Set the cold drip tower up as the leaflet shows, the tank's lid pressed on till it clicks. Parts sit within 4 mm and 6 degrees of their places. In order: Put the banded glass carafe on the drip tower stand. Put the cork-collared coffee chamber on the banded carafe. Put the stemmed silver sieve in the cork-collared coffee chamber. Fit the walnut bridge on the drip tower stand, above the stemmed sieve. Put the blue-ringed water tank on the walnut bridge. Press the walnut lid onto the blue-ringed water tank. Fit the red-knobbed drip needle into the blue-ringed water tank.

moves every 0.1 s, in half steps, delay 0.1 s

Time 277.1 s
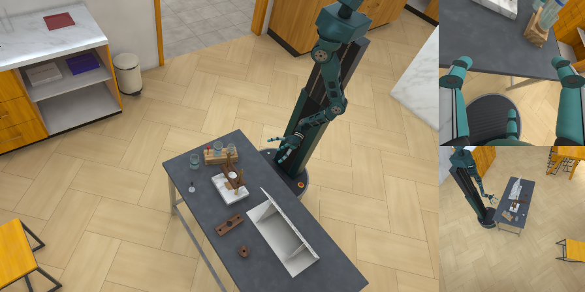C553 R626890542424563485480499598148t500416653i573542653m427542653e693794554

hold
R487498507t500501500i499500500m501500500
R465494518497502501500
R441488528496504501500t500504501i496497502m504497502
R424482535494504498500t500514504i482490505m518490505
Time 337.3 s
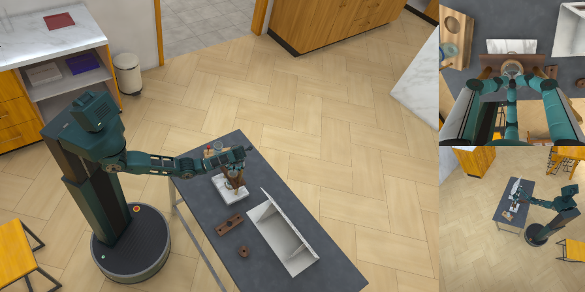C553 R551850482504600501500501400016t500484651i515509650m486508650e488815451

R483440488503516490500i503502502
R468450475507530485500t500495501i504502501m496503501
R459478456510540482500t500495500i504502500m496502500
R456510438512548483500t500497500i502501500m497501500
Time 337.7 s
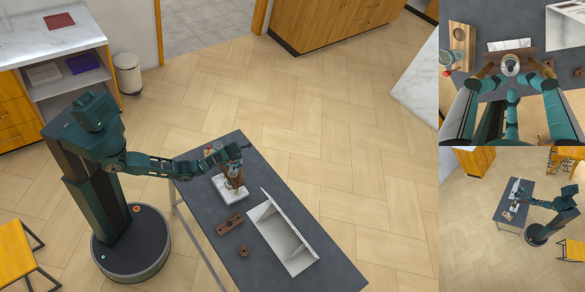C553 R546840477515599504480507402027t500478652i519511652m481511652e483825448

R464540426510548486500t500494500i506503500m494504501
R479560418507546492500t500497500i503502500m497502500
R490570417505544497500t500492500i507504500m493504500
R498574420506544500500t500498500i503501500m498501500
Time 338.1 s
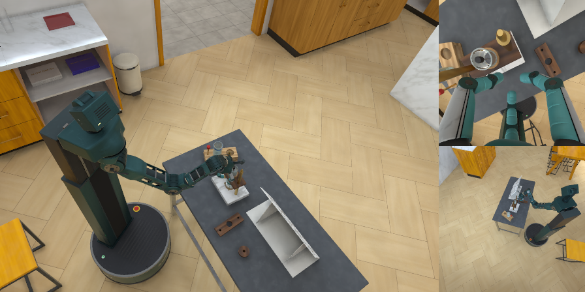C553 R541852460523597504449515416038t500473652i523513652m477513652e469842440

R507576423506548502500t500493500i506504500m494504500
R513578424505550504500t500498500i503502500m497502500
R517578426506548506500t500492500i507504500m493504500
R521580427505546510500t500498500i502501500m498501500
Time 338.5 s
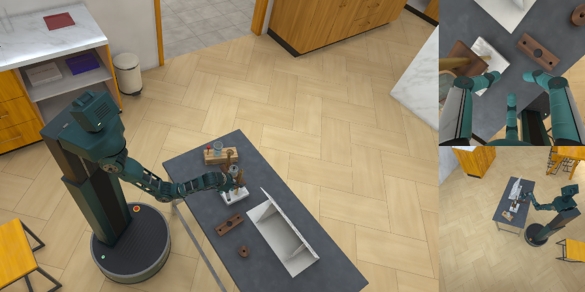C553 R543868443521598501422517440050t500467652i529517652m471517652e461849434

R524580430504546514500t500493500i506504500m494504500
R526578431503546516500t500498500i502501500m498501500
R527574433503542518500t500492500i507504500m493504500
R525570439503538518500t500498500i502501500m498501500
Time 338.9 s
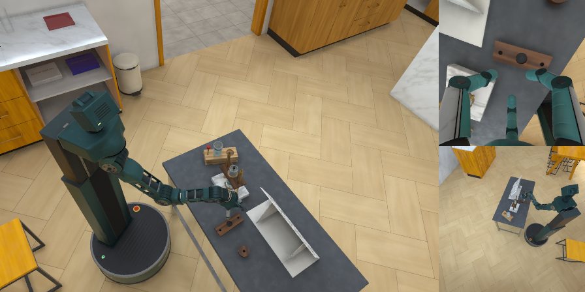C553 R548886428508600499405507470061t500461653i533519652m467519652e464846430

R519558452502532513500t500493500i506504500m494504500
R515542465501524509500t500490500i509505500m491505500
R508520481501512504500t500485500i514508500m486508500
Rt500484500i514508500m486508500
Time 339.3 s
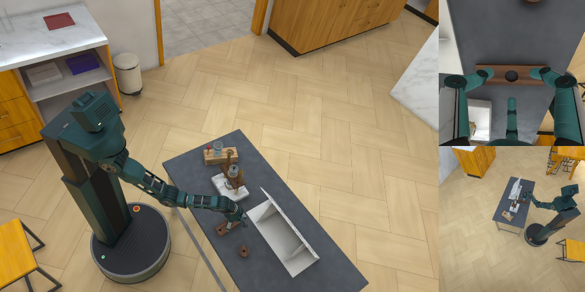C553 R551895420500600500401500488083t500450653i543525652m457525652e469842428

R500498500498500499500i510506500m490506500
hold
hold
R502518501
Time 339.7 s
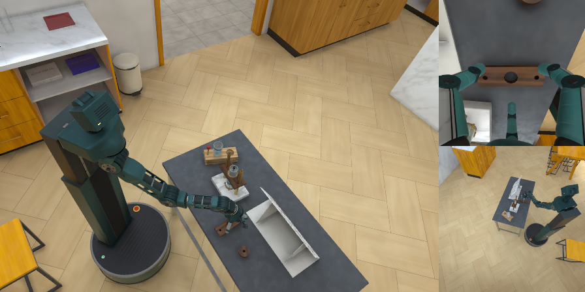C553 R551895420500600500401500488105t500439653i552530652m448530652e469842428

R502534501
R502542501
R502540501t500505500i498499500m503499500
R500534500t500507500i496497500m504497500
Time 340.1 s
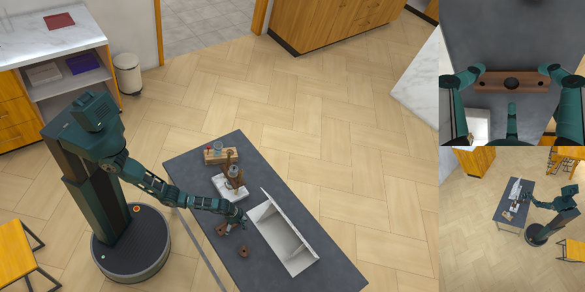C553 R552903420499600500401499488104t500440653i552530652m448530652e469841428

R500524500t500506500
R500512500t500502500i496497500m504497500
Ri496497500m504497500
Rt500501500i496497500m504497500
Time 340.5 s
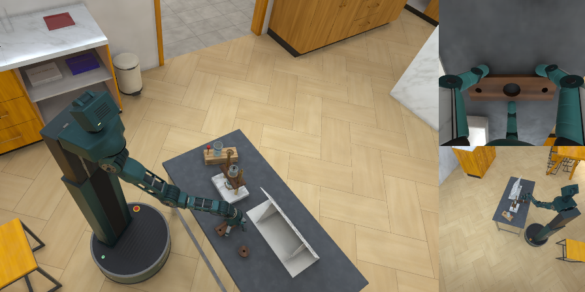C553 R552906420500600500401500488092t500445653i547527652m453527652e470841428

Rt500503500i496497500m504497500
Rt500504500i496497500m504497500
Rt500504500i496497500m504497500
Rt500505500i496497500m504497500
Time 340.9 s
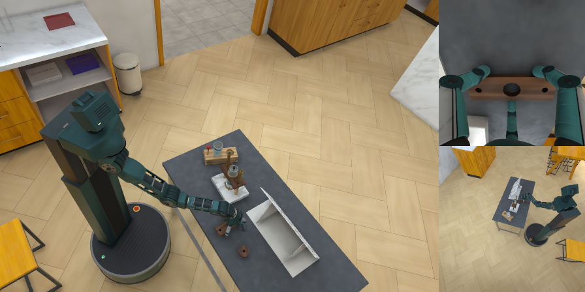C553 R552906420500600500401500488084t500449653i542524652m457525652e469841428

Rt500505500i496498500m504498500
Rt500505500i499500500m500500501
Rt500505500
Rt500505500
Rt500505500
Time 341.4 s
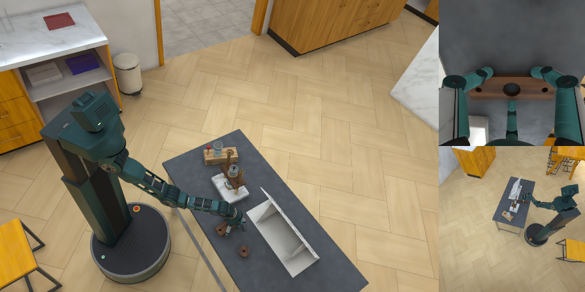C553 R552906420500600500401500488078t500455653i541524653m457525653e470841428

Rt500502499i497498499m504498499
Rt500504499i492495499m509495498
R500498500t500507498i488493498m514492497
R500478500501498498500t500508498
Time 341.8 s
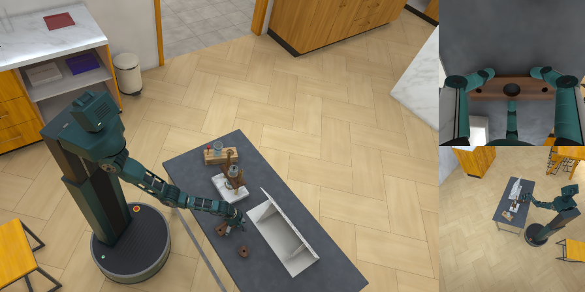C553 R552906420500600500401500488075t500457652i538522652m458524652e469841428

R499452502501496498500t500509498i490495498m516491497
R493428508500488500500i491495498m514492498
R488414517500478500500t500507499
R487404523500472500500
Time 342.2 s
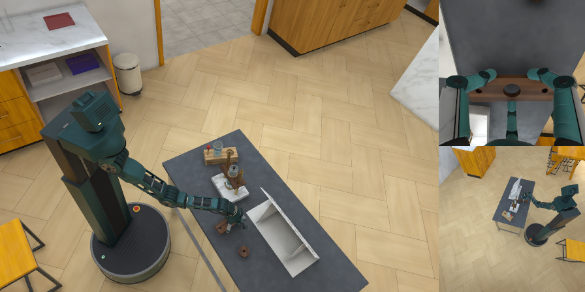C553 R551895421501600500402501481070t500460651i535520652m457525653e468843428

R483400526502468501500
R485396529502464501500
R486398531501462503500
R487398534502462501500
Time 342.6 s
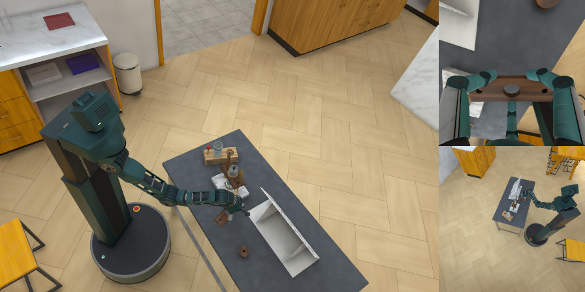C553 R547873427501600501409501458069t500461651i533519651m456525653e471840428

R489400536502462501500
R490404539502464501500
R494406540502464501500
R500410546502462501500
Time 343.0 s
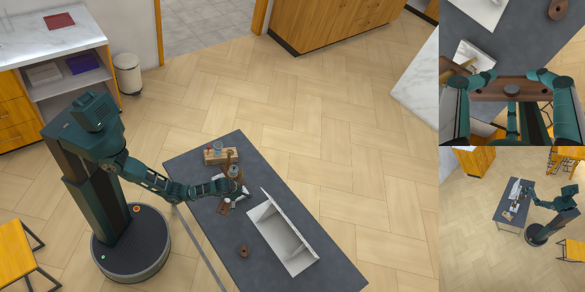C553 R545850436502600502427502432069t500461651i533519651m456525653e478832429

R507414552502462501500
R513424559502464501500
R520432565502464501500
R526440571502464501500
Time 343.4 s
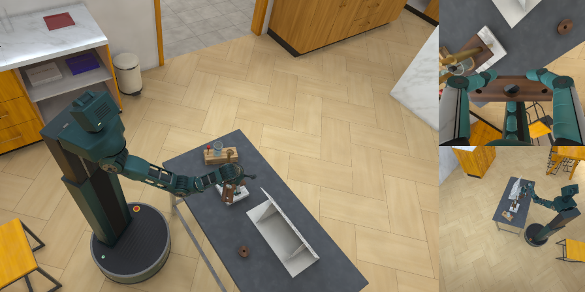C553 R547833449501600503449503414069t500461651i533519651m456525653e487818434

R527448575500462500500
R524460579500464500500
R521472582500464500500
R514488584498464499500
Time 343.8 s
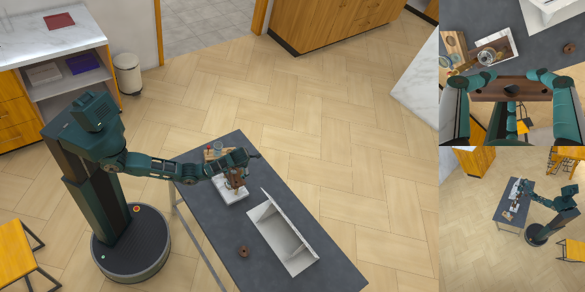C553 R552825463499600503471502404069t500461651i533519651m456525653e493803443

R509500585496464499500
R507512573498470499500
R505518558499476497500
R503526532
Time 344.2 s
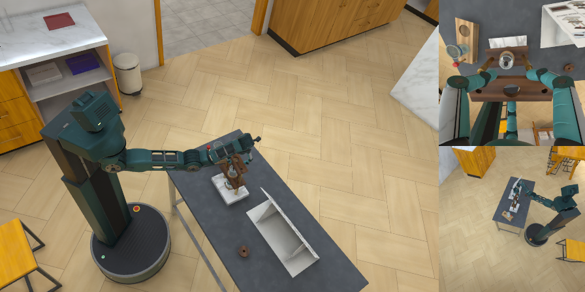C553 R554826480499600500495500400069t500461651i533519651m456525653e494794452

R501528511500496500500
R498520499
R501506498
hold
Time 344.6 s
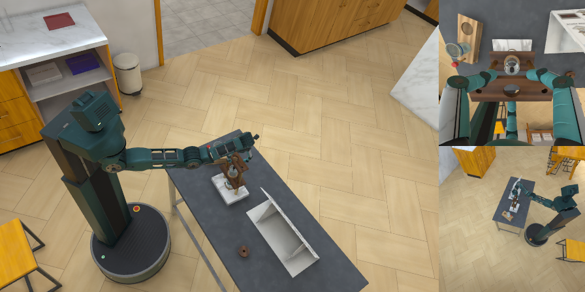C553 R554831483499600500500500400069t500461651i533519651m456525653e494796453

hold
hold
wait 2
R499498497
hold
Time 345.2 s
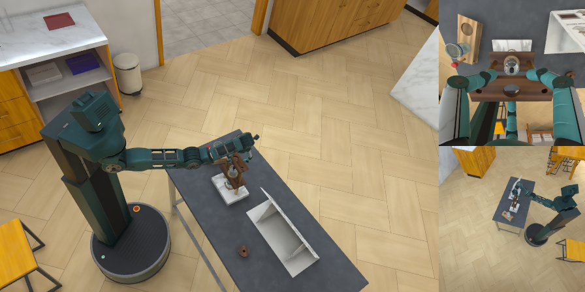C553 R554830483499600500499500400069t500461651i533519651m456525653e494796453

hold
R500500500
hold
R502502501
R503506503498500499500
R503508503496500501500
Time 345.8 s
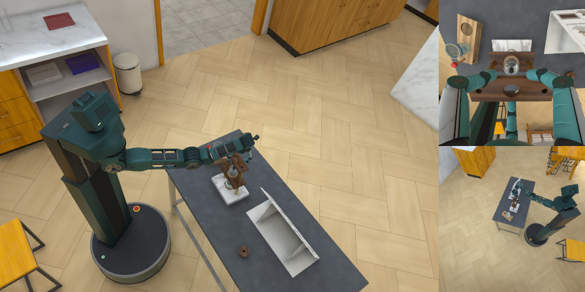C553 R555832483499600499499499400069t500461651i533519651m456525653e494795453

R503508503
R502508501
R500510500
R501512498
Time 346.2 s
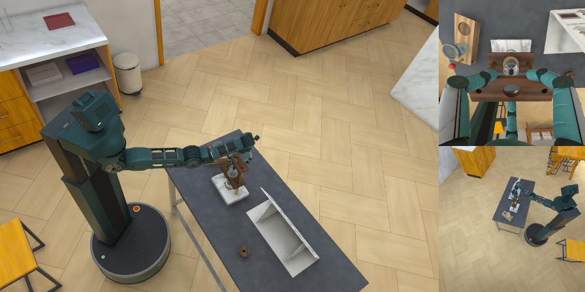C553 R555833484499600498499498400069t500461651i533519651m456525653e494795454

R500510500
R500510500
R500510500
R501512498
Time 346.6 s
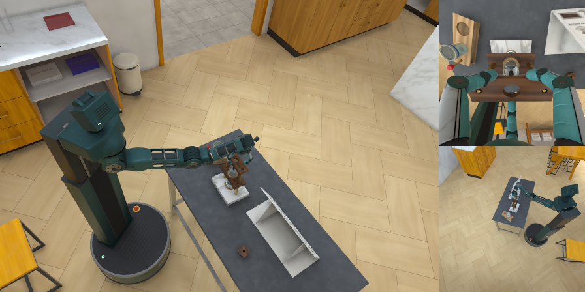C553 R555836484499600498499498400069t500461651i533519651m456525653e494796454

R501512498
R498512499
R498510499
R500506500
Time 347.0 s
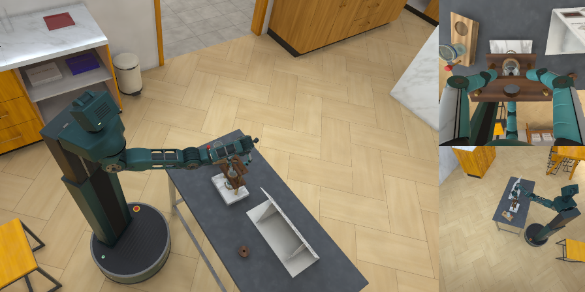C553 R555838483499600498499498400069t500461651i533519651m456525653e493798454

R500500500
hold
hold
hold
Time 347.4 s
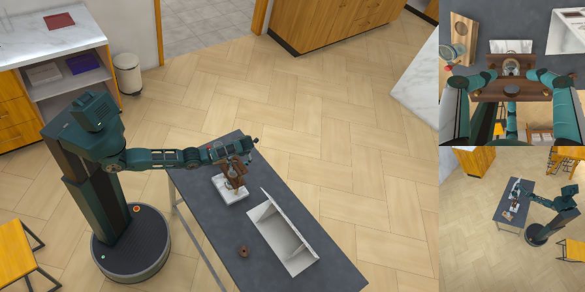C553 R555838483499600498499498400068t500461652i533519651m456525653e493797454

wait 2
R501500498t500503500i495497499m514492498
Rt500495501i503502501m507496500
Rt500485501i513507501m498501500
Rt500482501i516509501m494503500
Rt500484500i516509500m493504499
Rt500493500i508505500m495503500
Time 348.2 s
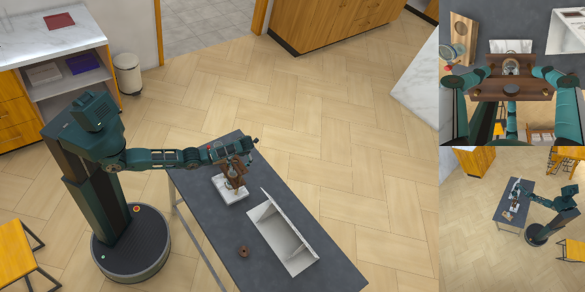C553 R555838483499600498499498400097t500443653i549528653m451528653e493797454

Ri503502500
Rt500501500
R500488500i499500500
R500466500m501500500
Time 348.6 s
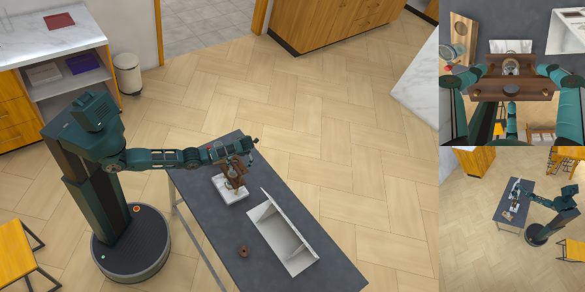C553 R555837483499600498499498400100t500442653i550529653m450529653e494797454

R496448513501498498500i499499500
R486444538502496494500t500504500i494497500m506497500
R476454564504492489500t500503500i497498500m503498500
R466476582507490485500i496498500m504498500
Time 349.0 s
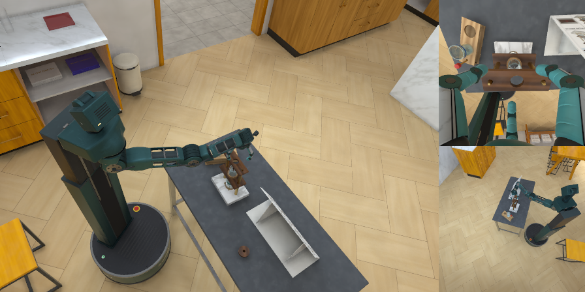C553 R553826491504600499503499400092t500445653i547527653m453527653e493796458

R461500591507488483500i499499500m501500500
R458520589507488485500t500501500i498499500m502499500
R460536582506488487500t500505499i493496499m507496499
R463554572505486491500t500503500i499499500m502499500
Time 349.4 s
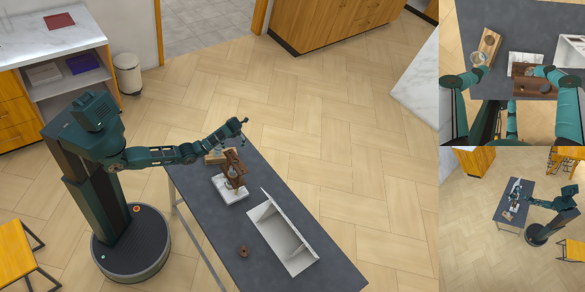C553 R544829510515599505512504401087t500447652i544526652m455526653e486808468

R465570565504486493500t500504500i495497500m504497500
R470580556504488495500t500501500i501501500m499501500
R472584550501488496500t500501500i498499500m502499500
R473586548497488497500t500501500i501501500m499500500
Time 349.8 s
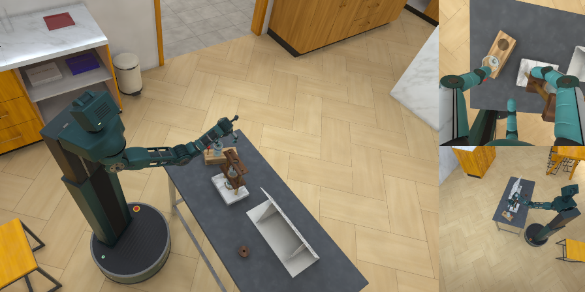C553 R538846523519598509521505402082t500450652i542524652m458524652e478819472

R471584547496488499500i498499500m502499500
R471580546496490501500t500502500i500500501m501500500
R476568538496492501500i498499500m502499500
R482552530496494501500i501500500m500500499
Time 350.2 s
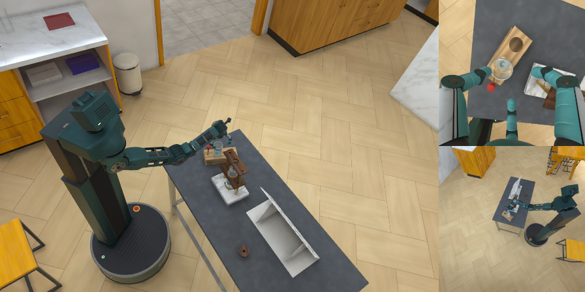C553 R531865533518598506529500404079t500452652i541524653m459524653e473823477

R488534519m499500500
R496514507m499500500
hold
R500500500
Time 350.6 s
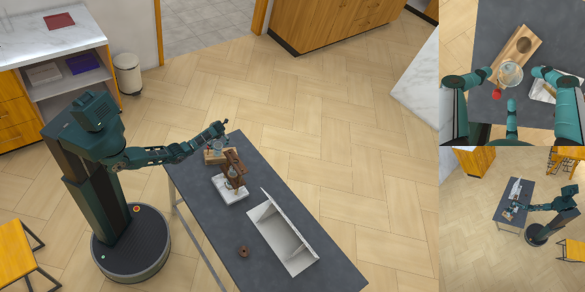C553 R530868535518598506530500405080t500452652i542524652m459524652e472823478

hold
R500508500
R502522501
R503536503
R505542504
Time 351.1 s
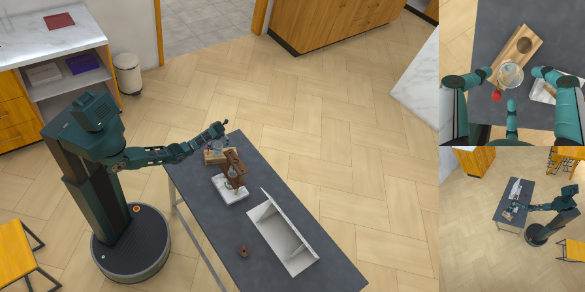C553 R530872535518598505530500405080t500452652i542524652m459524652e472823478

R503538503t500505500i496497500m504498500
R503528503
R501518503t500505500m504498500
Rt500505500i496497500m504498500
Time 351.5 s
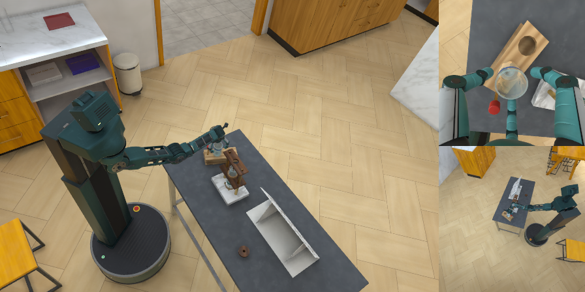C553 R531879536518598505530500405072t500456652i539522653m461522652e472823478

Rt500501500i499499500m501500500
Rt500504499i494496499m506497499
Rt500502500i498499500m501499500
Rt500505500i496498500m504498500
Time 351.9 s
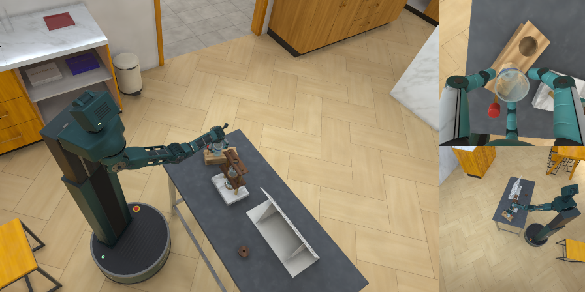C553 R531879536518598506530500405063t500460652i534520652m466520652e472823478

Ri496498500m504498500
Rt500504500m504498500
R500500500500498500500t500499500i496498500m504498500
Rt500499500i501500500m504498500
